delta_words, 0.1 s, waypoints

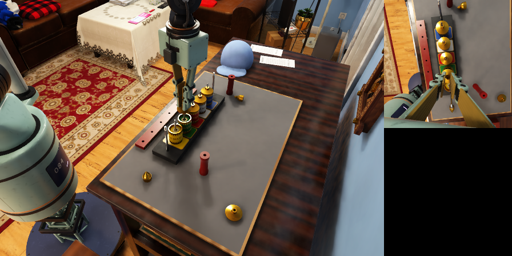R -24 537 657, -1 100 0, 72 0 -70, 14. Camera 707, 0 71 70, 100 0 0

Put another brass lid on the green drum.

R down 26 near 1 cw 1 close 5
